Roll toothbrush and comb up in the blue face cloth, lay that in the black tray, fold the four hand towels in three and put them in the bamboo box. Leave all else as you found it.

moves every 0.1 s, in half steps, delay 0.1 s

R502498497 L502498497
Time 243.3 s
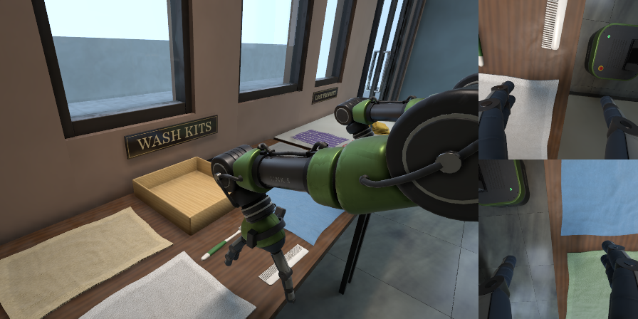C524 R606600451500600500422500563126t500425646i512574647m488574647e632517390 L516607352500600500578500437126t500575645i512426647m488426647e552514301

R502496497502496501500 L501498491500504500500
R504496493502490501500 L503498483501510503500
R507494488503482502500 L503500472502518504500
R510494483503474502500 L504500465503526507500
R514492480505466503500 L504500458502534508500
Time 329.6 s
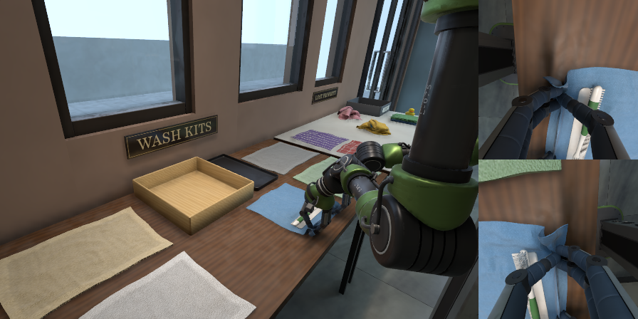C524 R589628447499600500576500435000t500495644i512505646m488502646e681545414 L564628419500600500425500566000t500507644i512498646m488498646e566555324

L498504496
hold
hold
L499506497
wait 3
R502500501499500497500 L497502498498500499500
R499496502498500496500 L497498498498500496500
R498492503496500495500 L496492500496500495500
R496486502495500492500 L496486502494500494500
R495482504495500492500 L492482505492500493500
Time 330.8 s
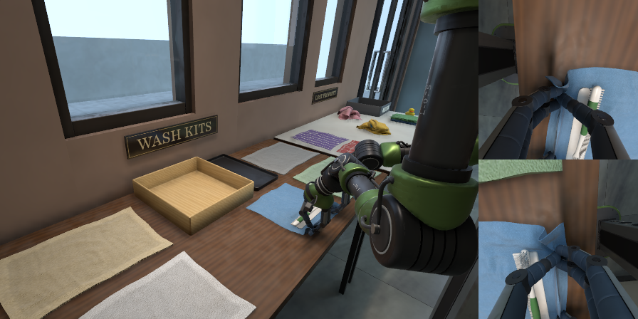C524 R589627447502600498576498435000t500495644i512505646m488502646e681546413 L564628420502600499425502566000t500507644i512498646m488498646e566555324

R492480505495500492500 L492482505492500493500
R491480507493500491500 L490482508493500491500
R490482508493500491500 L490484508493500491500
R489484510493500491500 L490484508493500491500
R489486510493502491500 L489484507492500493500
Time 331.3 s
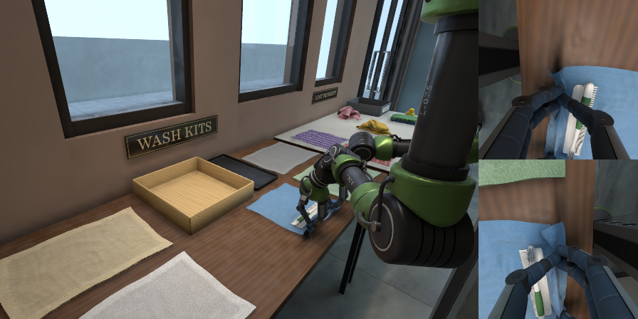C524 R587623448508600494575490435000t500495644i512505646m488502646e676547413 L562624421508599493425510566000t500507644i512498646m488498646e567556327

R489486510493500491500 L488486509492500493500
R486486512493500491500 L486488512493500491500
R486488512492500493500 L486490512493500491500
R486490512492500493500 L484490511494500494500
R489494510494500494500 L489492507494500494500
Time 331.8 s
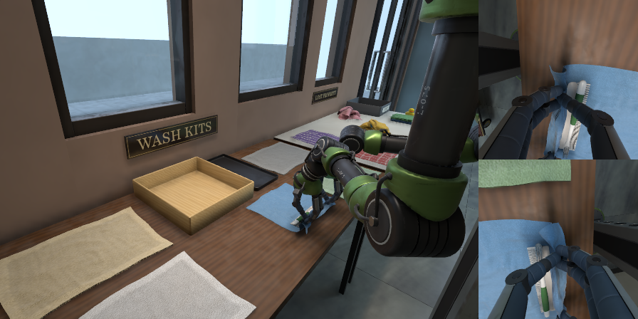C524 R584620451514598488574481435000t500495644i512505646m488502646e668551413 L559621424514598488426519565000t500507644i512498646m488498646e568556333

R491496507 L492494505
R496498502499500497500 L496496502
hold
hold
hold
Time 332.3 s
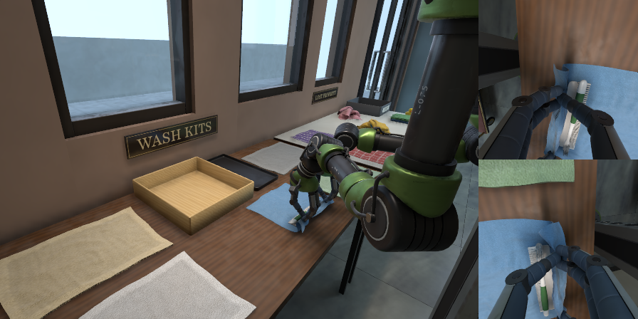C524 R583620452516598486574479436000t500495644i512505646m488502646e665552414 L558620425516598486427521564000t500507644i512498646m488498646e568556335

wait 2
R499498502 L497498501
R496498502 L496498502498500499500
R492496505498500499500 L492498505
R490496508 L490496508
R488496512 L488496512
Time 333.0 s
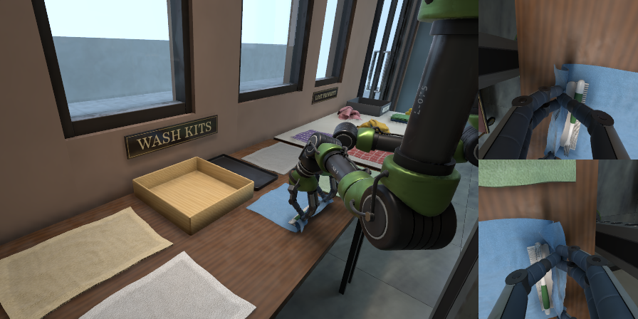C524 R582620453516598486574479436000t500495644i512505646m488502646e664552414 L557620425516598485427522564000t500507644i512498646m488498646e568556336

R487496513499502497500 L487496513499500497500
R486498512 L486498512
R486500512499500497500 L486500512
R487502511498500499500 L487500511498500499500
R487500511498500499500 L487500511
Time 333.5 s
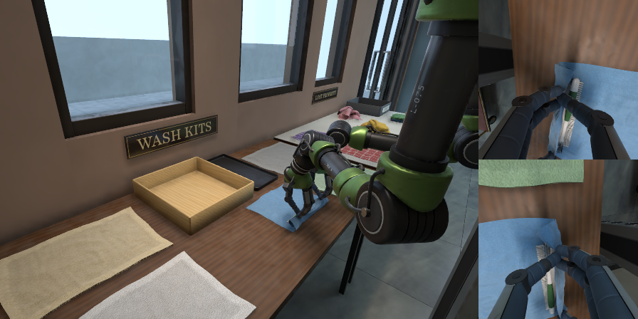C524 R579619456518597485573477436000t500495644i512505646m488502646e660553415 L554620429517597485427523564000t500507644i512498646m488498646e568556340

R491500507498500499500 L489500507
R492500505 L492500505
R496500502
hold
hold
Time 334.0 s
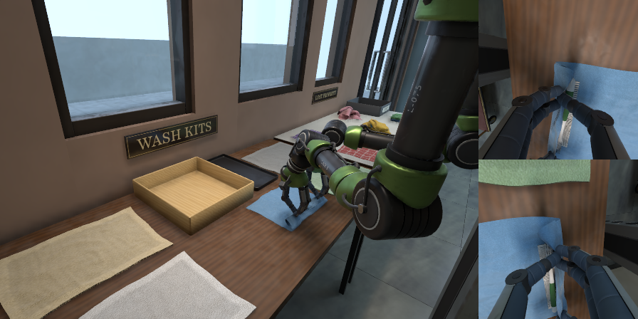C524 R577620458518597484573476436000t500495644i512505646m488502646e657554416 L552620430518597484427524564000t500507644i512498646m488498646e568556342

L501500498
hold
hold
R504498498
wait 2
R501500498
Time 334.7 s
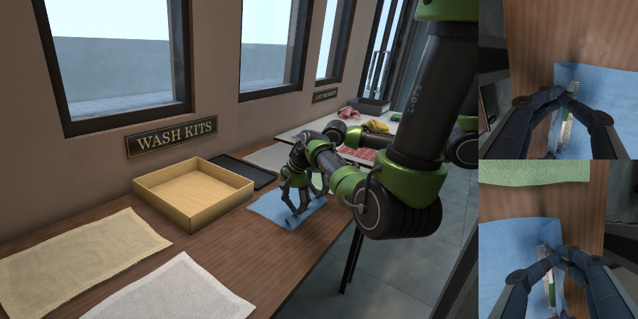C524 R577620457518597484573476436000t500495644i512505646m488502646e657554416 L552620430518597484427524564000t500507644i512498646m488498646e568556342

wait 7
R499498502 L497498501
R496500502 L496500502
R491500507 L491500507
R488502509 L489500510
R486502512 L486500512499498497500
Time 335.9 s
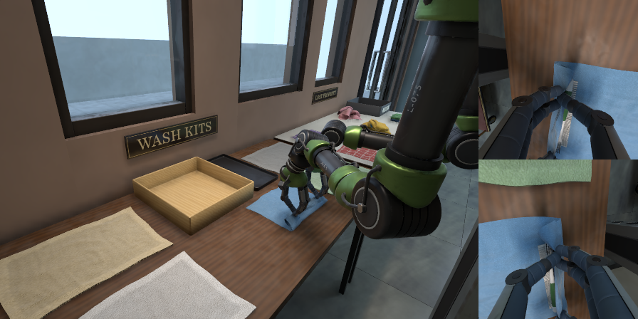C524 R576620458518597484573476436000t500495644i512505646m488502646e656554417 L552620431518597484427524564000t500507644i512498646m488498646e568556343

R483502513 L484502511
R483502513 L483502513
R483504513 L485504514
R486506512 L486504512
R486506512 L488506509
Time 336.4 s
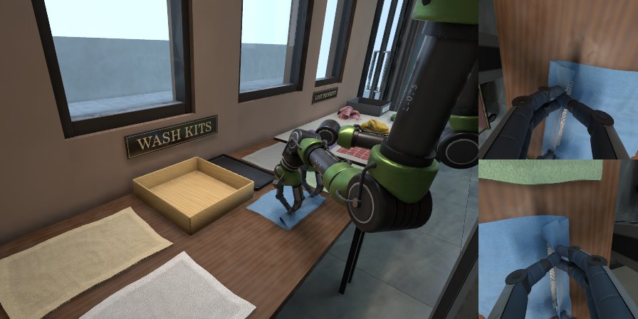C524 R573621461518597484573476436000t500495644i512505646m488502646e651555419 L548620434519597484427525563000t500507644i512498646m488498646e567556347

R489504510 L490504508
R491504507 L492504505
L495500504
hold
hold
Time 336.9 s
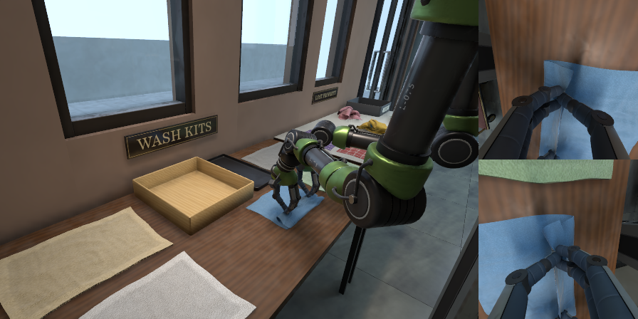C524 R570622463518597484573476436000t500495644i512505646m488502646e648556420 L546622436519597484427525563000t500507644i512498646m488498646e566556350

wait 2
R500498500t500525484i500479488m500481489 Lt500475485m500519489
Rt500514491i500489493m500492494 Lt500485492i500510493m500509494
R499498502t500494499i500507499m500509500 L498500499501500503500t500504499i500492499m500491500
Rt500481501i500516500m500520501 L497500501t500516502i500485500m500484501
R500496500t500478502i500519501m500520501 Lt500519502i500482500m500481501
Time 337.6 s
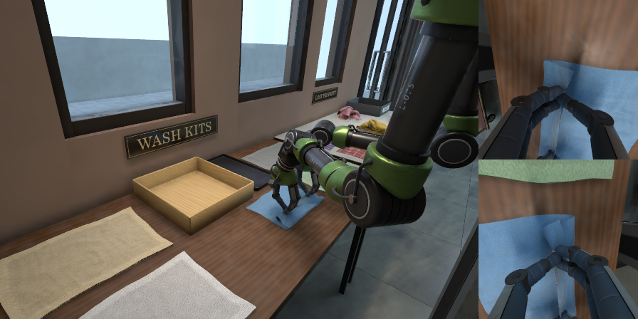C524 R570622464518597484573476436000t500494643i512507645m488506645e648556420 L545622436518597484427524563000t500508643i512495645m488495645e566556350

R499496502m500516501 L497498501t500516502i500482501m500482501
R496496502t500493501i500508501m500508501 L496498502502502501500t500507501i500490501m500490501
R493498503t500499500i500502500m500503500 L493498503t500501500
R492500505502500501500 L492500505m500499500
R491500507t500501500 L492500505502500504500
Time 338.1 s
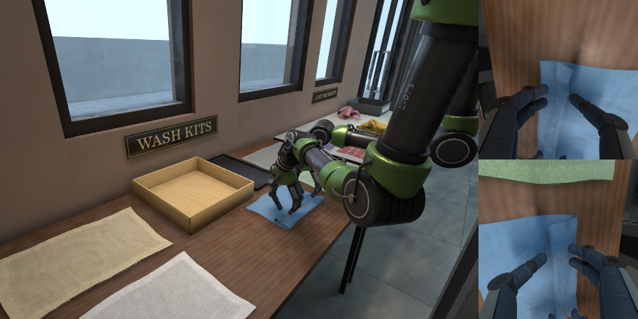C524 R569621464518597484573476436032t500474645i512524647m488524647e647556421 L545622437518597484427523564032t500525646i512477647m488476647e566556350

R491498507502500504500 L493498508
R492498505 L493498508
R494498506502500504500 L493498508503500502500
R493498508 L491498507
R489498510503500502500 L490498508502500504500
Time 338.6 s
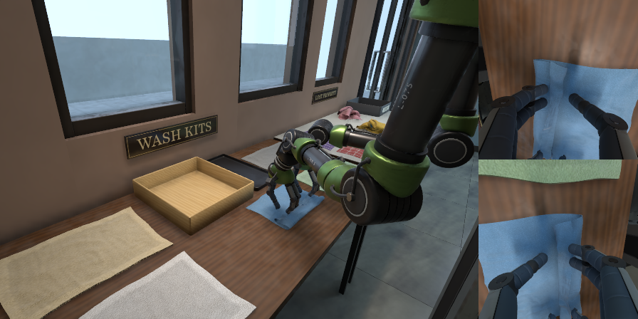C524 R567621466516598485573478436031t500475645i512524646m488524646e646556421 L543622439516598486427521564031t500525645i512476647m488476646e566556351

R487498511504500505500 L487498511504500505500
R484498511506500506500 L486498512506500506500
R484498511506500506500 L483498513506500506500
R483498513506500506500 L484498511506500506500
R483496513506500506500 L483496513506500506500
